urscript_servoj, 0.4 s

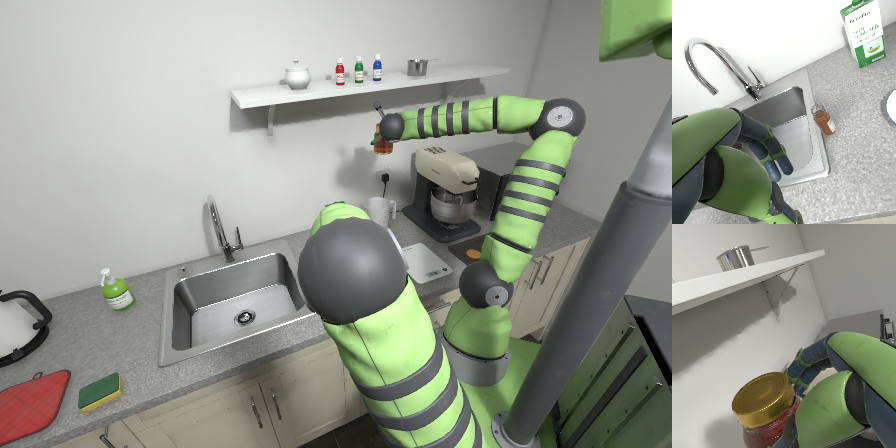R joints -21 -18 -30 115 79 -77 -23, 435 -669 516, 60 -57 -57, -59 -79 17, 69, tips 14 -3 147, 22 82 145, 5 80 145. L joints -38 33 17 113 -71 35 76, 451 -179 243, 0 1 -100, -87 49 0, 62, tips 15 -3 145, 23 -79 144, 6 -79 144. Torso joints 582. Camera 169 400 851, 34 -77 -54, -93 -38 -5
servoj([-0.3638, -0.3067, -0.5163, 2.0111, 1.3874, -1.3456, -0.4037]) # right
rq_move(107) # right
set_thumb([0.014, -0.003, 0.147]) # right
set_index([0.022, 0.082, 0.145]) # right
set_middle([0.005, 0.080, 0.145]) # right
servoj([-0.6655, 0.5723, 0.2929, 1.9755, -1.2460, 0.6100, 1.3297]) # left
rq_move(122) # left
set_thumb([0.015, -0.003, 0.145]) # left
set_index([0.023, -0.079, 0.144]) # left
set_middle([0.006, -0.079, 0.144]) # left
set_torso([0.582])

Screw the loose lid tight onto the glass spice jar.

servoj([-0.4053, -0.5079, -0.4277, 1.8309, 1.4288, -1.3179, -0.8282]) # right
rq_move(139) # right
set_thumb([0.017, 0.024, 0.150]) # right
set_index([0.021, 0.057, 0.139]) # right
set_middle([0.005, 0.067, 0.142]) # right
servoj([-0.7956, 0.8091, 0.3515, 1.8269, -1.3461, 0.5811, 1.3493]) # left
set_thumb([0.015, -0.002, 0.145]) # left
set_index([0.023, -0.080, 0.144]) # left
set_middle([0.006, -0.080, 0.144]) # left
